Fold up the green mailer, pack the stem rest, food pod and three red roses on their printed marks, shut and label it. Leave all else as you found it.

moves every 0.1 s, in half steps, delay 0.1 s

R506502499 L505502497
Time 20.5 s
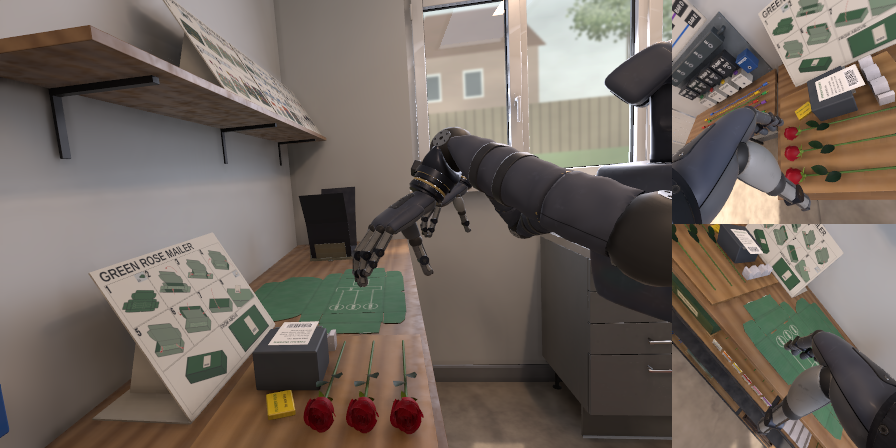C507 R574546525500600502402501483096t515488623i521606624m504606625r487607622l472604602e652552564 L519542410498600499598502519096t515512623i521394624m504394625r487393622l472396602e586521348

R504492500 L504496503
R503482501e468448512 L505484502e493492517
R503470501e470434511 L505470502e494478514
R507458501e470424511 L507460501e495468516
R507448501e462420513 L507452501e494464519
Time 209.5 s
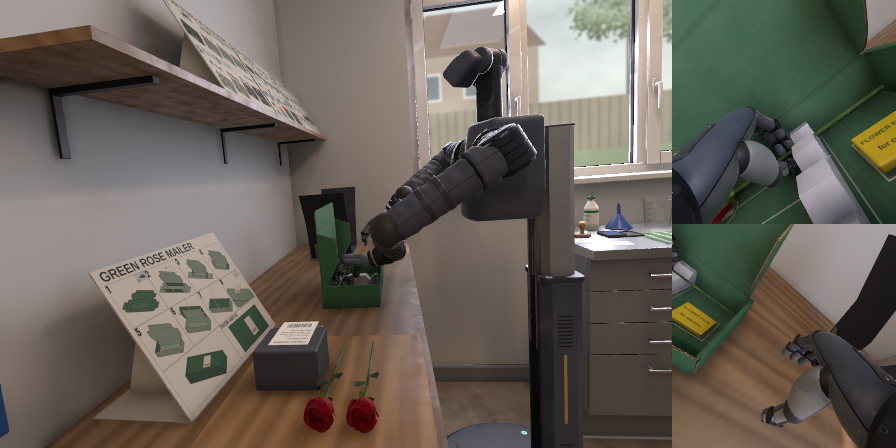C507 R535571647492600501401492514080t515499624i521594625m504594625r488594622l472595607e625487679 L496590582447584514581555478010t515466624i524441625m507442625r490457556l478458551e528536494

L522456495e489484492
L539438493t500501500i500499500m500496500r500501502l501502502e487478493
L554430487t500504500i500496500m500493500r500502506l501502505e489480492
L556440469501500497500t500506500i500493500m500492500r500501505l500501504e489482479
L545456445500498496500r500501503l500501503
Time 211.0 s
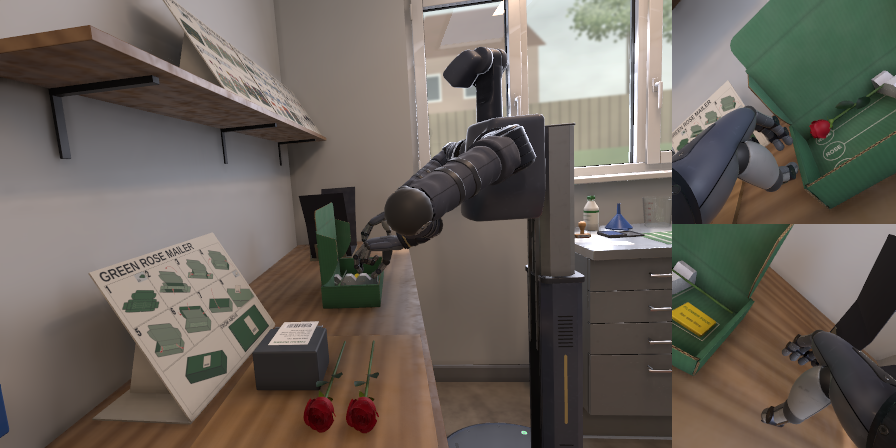C507 R535571646492600501401492514080t515499624i521594625m504594625r488594622l472595607e625487679 L515571524459591510589542481024t515472624i524434625m506433625r490460566l479461560e536517438

L477500399498498492500e578446398
L477500399498498492500e589446404
L483500398498498492500e599450414
L493504395499498494500e610456425
L502506395499498494500e616462437
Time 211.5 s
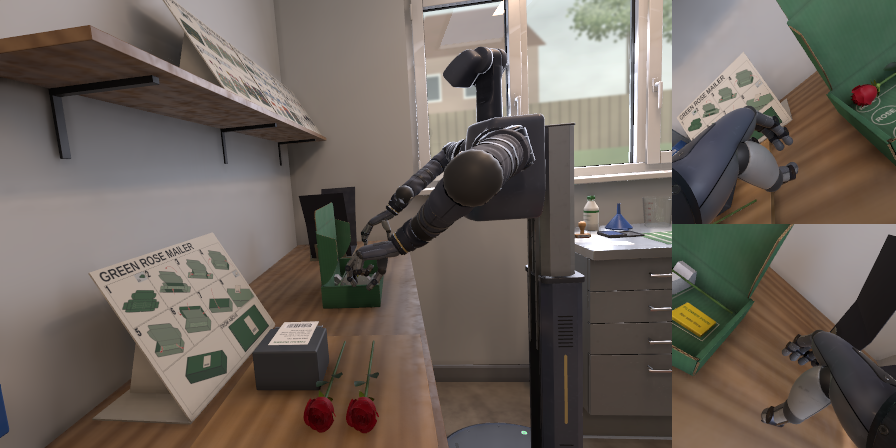C507 R535572646492600501401492514080t515499624i521594625m504594625r488594622l472595607e625487679 L510571495465593508592536482024t515472624i524434625m506433625r490460566l479461560e562503413

L504508396498498492500
L502510395498498492500
L497508395498498492500
L495508396498496492500
L495508396499496494500
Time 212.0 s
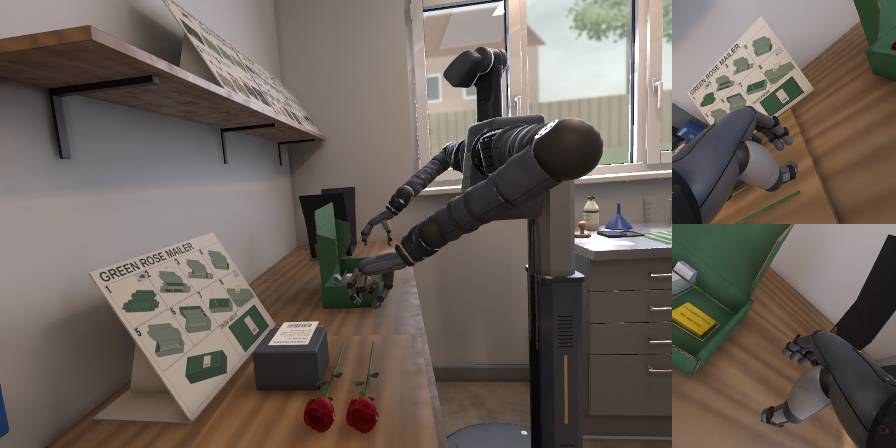C507 R535571647491600501401491514080t515499624i521594625m504594625r488594622l472595607e625487679 L510574466472596506595528484024t515472624i524434625m506433625r490460566l479461560e592496404

L495510396499498494500
L495510396498498492500
L497510395498498492500
L497508395498498492500
L495510396498498492500
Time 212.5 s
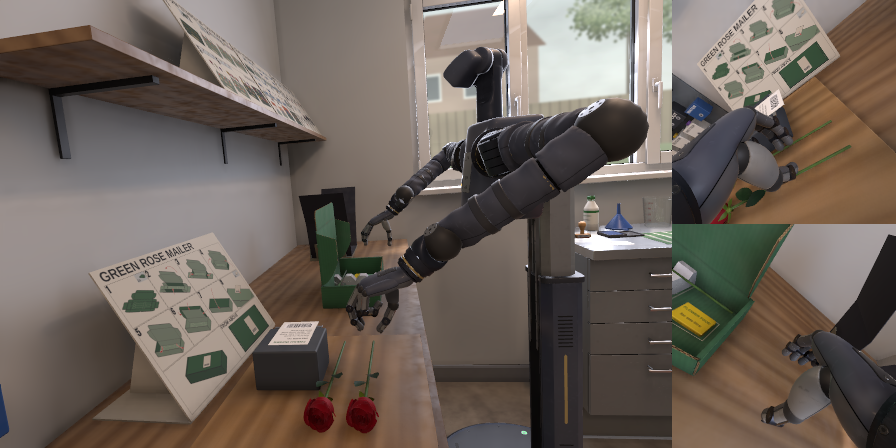C507 R535571647491600501401491514080t515499624i521594625m504594625r488594622l472595607e625487679 L510576437479598504597521485024t515472624i524434625m506433625r490460566l479461560e604489404

L495510403498498492500
L496504441
L499500480
hold
L501500502500498500500
